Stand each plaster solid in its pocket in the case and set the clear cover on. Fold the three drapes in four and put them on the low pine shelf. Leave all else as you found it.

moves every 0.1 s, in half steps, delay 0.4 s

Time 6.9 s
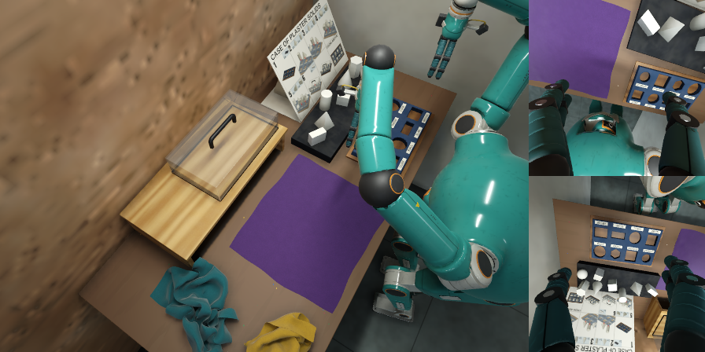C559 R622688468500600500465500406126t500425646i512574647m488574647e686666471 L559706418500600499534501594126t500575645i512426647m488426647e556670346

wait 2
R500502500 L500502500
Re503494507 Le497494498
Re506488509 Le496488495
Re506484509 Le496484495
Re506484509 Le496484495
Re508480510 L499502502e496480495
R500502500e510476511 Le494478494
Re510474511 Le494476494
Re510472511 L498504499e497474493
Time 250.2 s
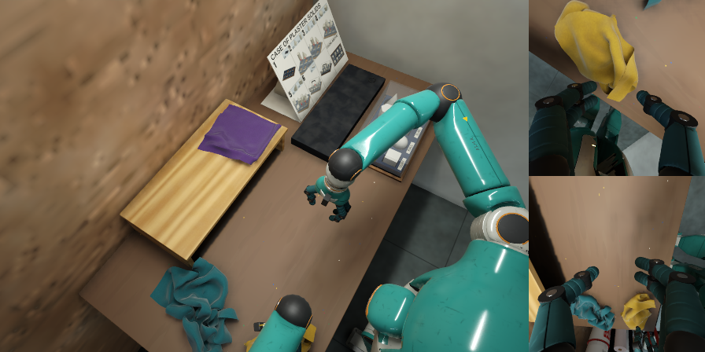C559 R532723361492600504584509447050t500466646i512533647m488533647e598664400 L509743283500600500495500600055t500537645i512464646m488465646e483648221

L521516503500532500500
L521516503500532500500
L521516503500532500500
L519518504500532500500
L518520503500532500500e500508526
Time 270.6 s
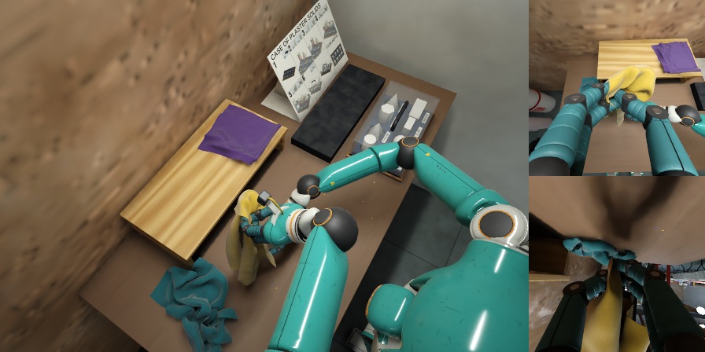C559 R491755341444556439579515441000t500496644i512501646m488502646e594710396 L487672327440571538558506581000t500504645i512492648m488502644e502620232

R525426532502502503500 L488502481
R524422530502502503500 L488498481
R521422522500502504500 L487500480498500501500
R517420515500502504500 L488502477
R510420508499500506500 L485504476499498498500
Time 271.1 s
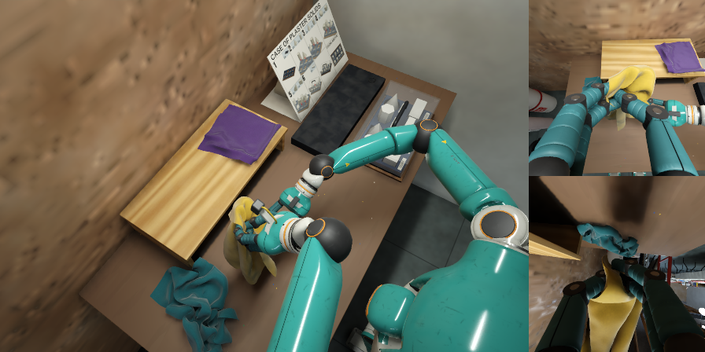C559 R497737349440555442577519439000t500496644i512501646m488502646e603699402 L484672322441571538558506581000t500504645i512492648m488502644e501621227

R507418503497500507500 L485502476
R506418498499502506500 L485504476499500498500
R505416497499502506500 L485504476498500497500
R505416497497500507500 L484504475498500497500
R503418498497500507500 L485504476
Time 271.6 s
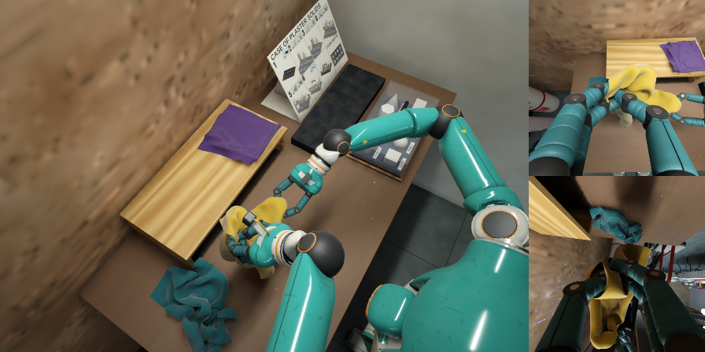C559 R502714355437553443575523438000t500496644i512501646m488502646e611687405 L481672316440571537558506581000t500504645i512492648m488502644e499623221

R502416496497502507500 L485506476499500498500
R503416493497502507500 L485508476498500497500e500506478
R502416492497502507500 L486508478498500497500e501504480
R500420488498502508500 L488508481496500498500
R496416483499502510500 L489508483497500495500
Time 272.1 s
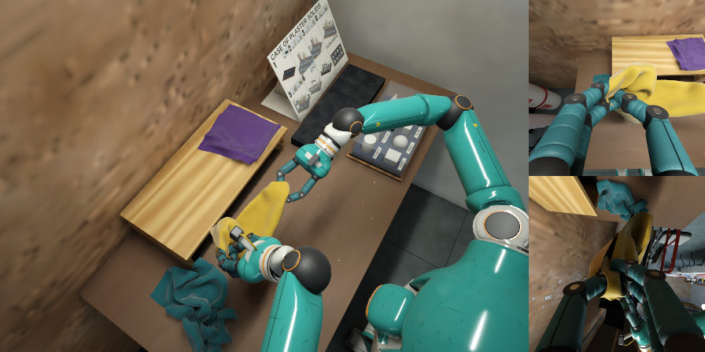C559 R503691354433548443573526437000t500496644i512501646m488502646e612678405 L477674309442573536558506581000t500504645i512492648m488502644e498625214

R495424482495502508500 L488516481497500495500
R496418479496502509500 L486514483498500497500
R496420479496502509500 L489512483497500495500
R496436483497500507500 L491510487
R499456487499500506500 L494508490499500498500
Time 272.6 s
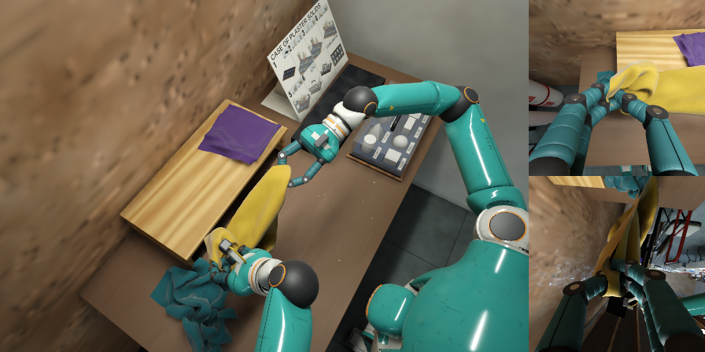C559 R503667351429542444569530434000t500496644i512501646m488502646e611670404 L473676304445576534559506581000t500504645i512492648m488502644e497627209

R498476494 L497504495499500498500
hold
hold
hold
hold
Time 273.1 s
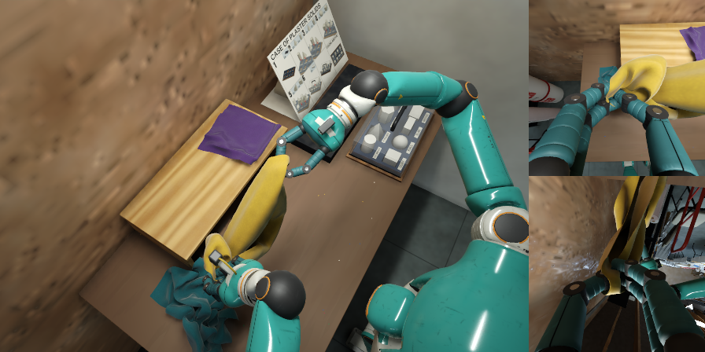C559 R502649346425535444566533433000t500496644i512501646m488502646e607663402 L470679300447578533559506581000t500504645i512492648m488502644e496630205

hold
hold
hold
hold
hold
